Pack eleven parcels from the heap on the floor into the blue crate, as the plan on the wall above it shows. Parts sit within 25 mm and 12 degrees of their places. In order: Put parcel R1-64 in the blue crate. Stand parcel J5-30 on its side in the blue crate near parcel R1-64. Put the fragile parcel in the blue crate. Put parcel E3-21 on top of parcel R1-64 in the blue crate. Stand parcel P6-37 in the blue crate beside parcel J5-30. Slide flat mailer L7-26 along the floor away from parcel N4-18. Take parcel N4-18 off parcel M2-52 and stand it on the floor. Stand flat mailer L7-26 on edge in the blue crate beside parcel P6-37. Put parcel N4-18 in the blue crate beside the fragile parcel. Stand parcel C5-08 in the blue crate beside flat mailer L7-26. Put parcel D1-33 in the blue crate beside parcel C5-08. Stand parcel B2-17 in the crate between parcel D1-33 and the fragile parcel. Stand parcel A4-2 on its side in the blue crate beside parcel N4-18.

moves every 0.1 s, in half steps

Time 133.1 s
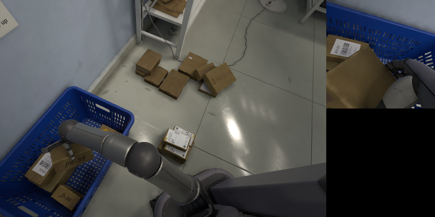C563 R419691290498585448447543573081t514482599i518594601m504592604r490592601e498618268

R494520468465538490500
R494520468465538490500
R492518469466536490500
R492516469466536488500
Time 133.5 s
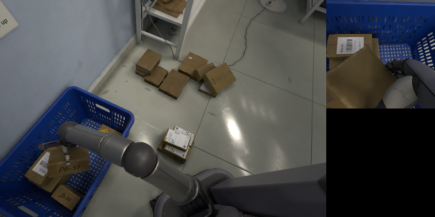C563 R418695284489574433465560572081t514482599i518594601m504592604r490592601e496620269

R492516469466536488500
R492516469466536486500
R490514469466536486500
R488512470466536486500
